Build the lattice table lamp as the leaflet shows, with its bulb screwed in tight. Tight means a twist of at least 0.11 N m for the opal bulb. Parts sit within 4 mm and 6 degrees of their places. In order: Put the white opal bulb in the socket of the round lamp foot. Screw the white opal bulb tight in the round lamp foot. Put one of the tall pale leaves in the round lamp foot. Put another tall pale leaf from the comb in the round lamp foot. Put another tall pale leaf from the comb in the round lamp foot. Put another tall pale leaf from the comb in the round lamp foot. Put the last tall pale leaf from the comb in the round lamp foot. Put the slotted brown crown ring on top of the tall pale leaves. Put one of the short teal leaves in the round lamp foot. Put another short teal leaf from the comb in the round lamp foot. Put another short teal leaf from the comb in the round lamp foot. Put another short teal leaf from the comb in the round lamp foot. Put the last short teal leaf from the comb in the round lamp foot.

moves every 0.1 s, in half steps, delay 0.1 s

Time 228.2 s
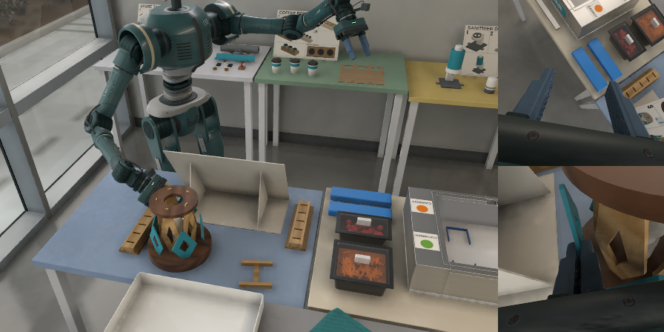C534 R434730540582553480476500403003e351690615 L591631623534576445415499447058e538630707

R500500500
hold
R502504501
R500508503503500500500
R500510503
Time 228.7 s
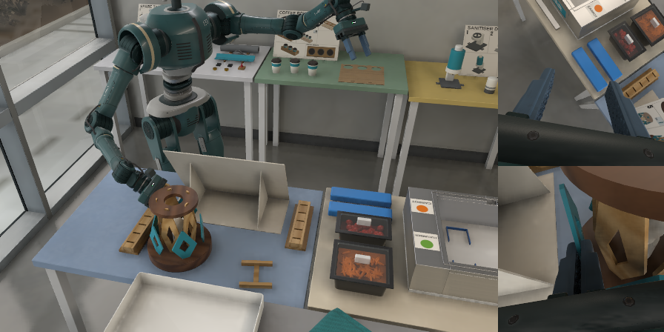C534 R434730539582553480476500403003e351690615 L591631623534576445415499447058e538630707

R500512500
R500512500
R500512500
R500512500
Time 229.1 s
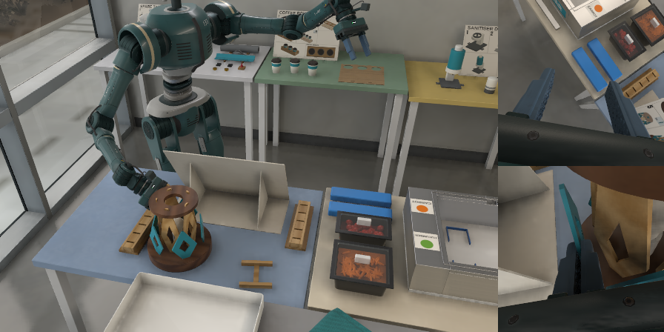C534 R434732539582553480476501403003e352691615 L591631623534576445415499447058e538630707

R502516501
R502514501
R500512503
R500510500500500500500
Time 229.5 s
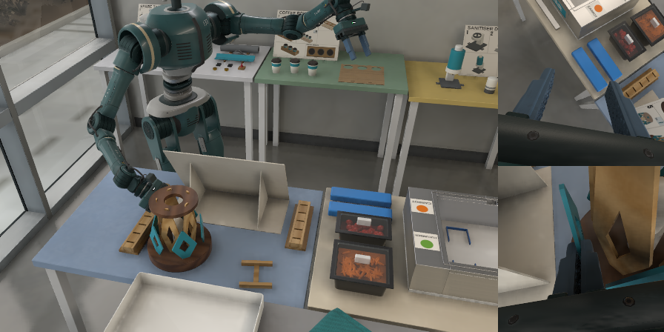C534 R434735539582553480476501403003e353691615 L591631623534576445415499447058e538630707

R500512500
R500512500
R502508501
hold
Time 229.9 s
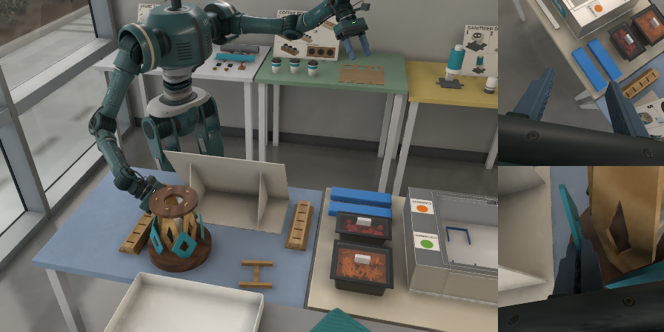C534 R434737539582553480476501403003e354692615 L591631623534576445415499447058e538630707

hold
R500500500500500500500
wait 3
R501500498500500500514
R501500498500500500511
hold
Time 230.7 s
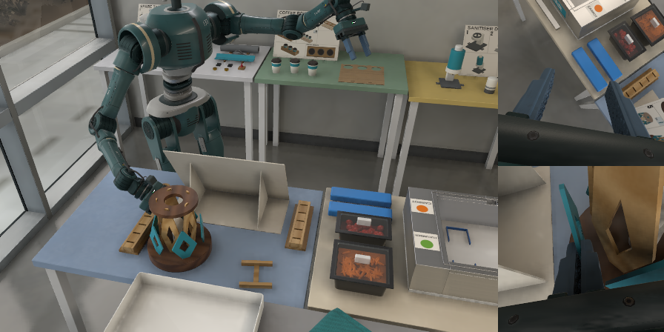C534 R434737540582553480476500403003e354692616 L591631623534576445415499447058e538630707

R500500500
R497500500
R482490505
R464478509502500501500
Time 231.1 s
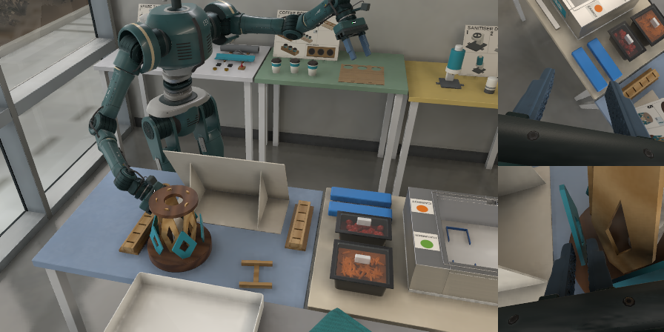C534 R434737539582553480476500403014e354692616 L591631623534576445415499447058e538630707

R457468516
R461458521502500504500
R463442528501498508500
R466426535504498512500
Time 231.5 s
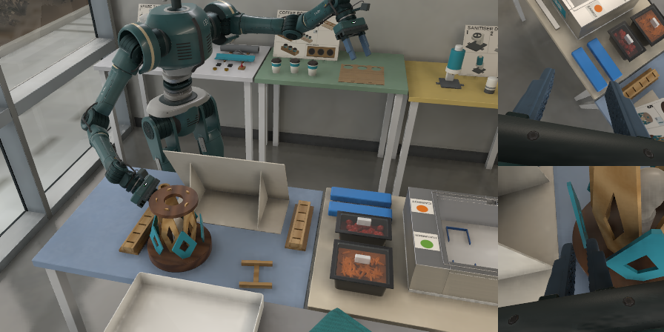C534 R426731543581555480476501403014e345688618 L591631623534576445415499447058e538630707

R468416541504498515500e437446509
R469414544504500515500
R467416543504500515500
R466414545504498515500
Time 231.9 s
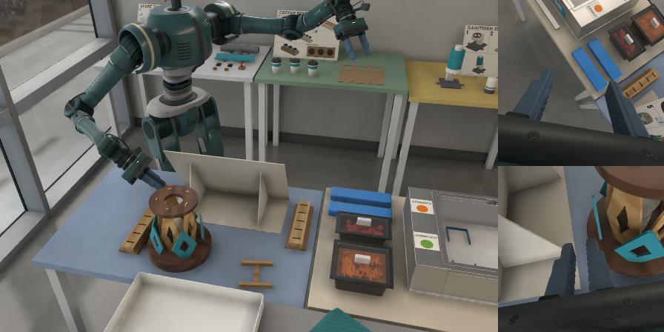C534 R419716550576562482476501403014e332677621 L591631623534576445415499447058e538630707

R464416543502498514500
R462416544502498514500
R462420544504500512500
R464428541504500512500
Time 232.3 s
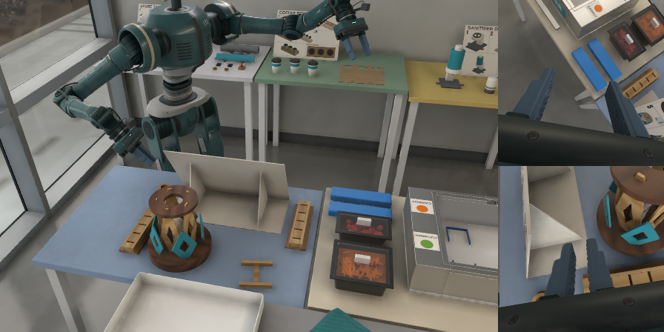C534 R411695560568571483477500403014e324668625 L591631623534576445415499447058e538630707

R470442532503500510500
R478456524503498507500
R486476512
R495492504502500501500
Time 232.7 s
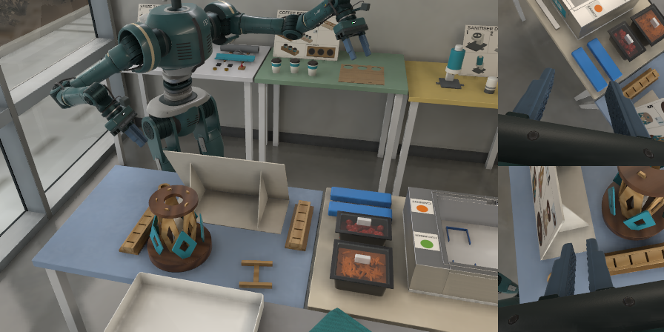C534 R404682568563576485477500403014e321665628 L591631623534576445415499447058e538630707

hold
hold
R500500500500500500540
R500500500500500500540
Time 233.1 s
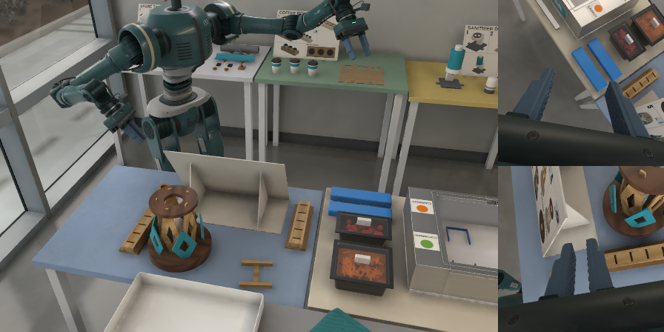C534 R404681568563577485477500403014e321665628 L591631623534576445415499447058e538630707

R500500500500500500540
R501500498500500500540
R501500498500500500540
R500500500500500500540
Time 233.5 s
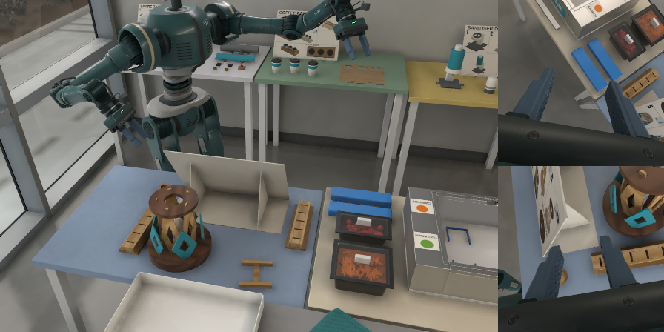C534 R404681568562577485477500403047e321665627 L591631623534576445415499447058e538630707

R500500500500500500540
R500500500500500500540
R500500500500500500540
R500500500500500500532
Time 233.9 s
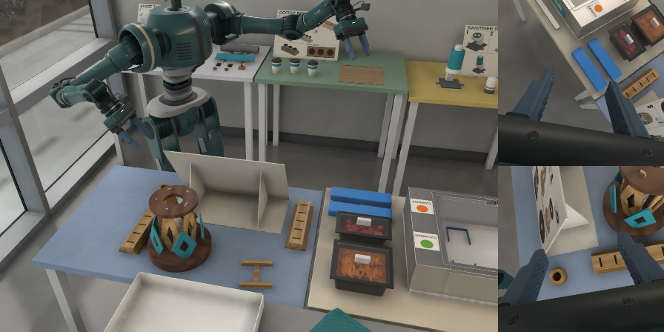C534 R404681568562577485477500403083e321665627 L591631623534576445415499447058e538630707

hold
hold
hold
hold
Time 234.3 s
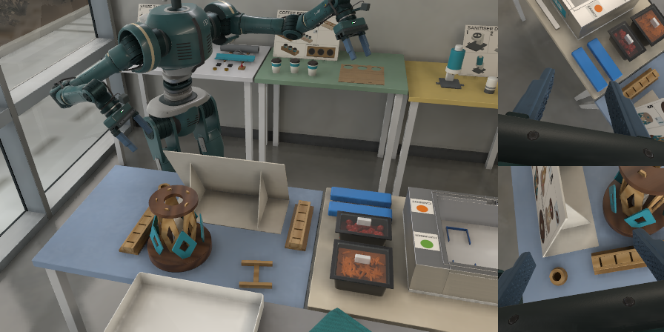C534 R404681568562577485477500403110e321665627 L591631623534576445415499447058e538630707

hold
hold
hold
hold
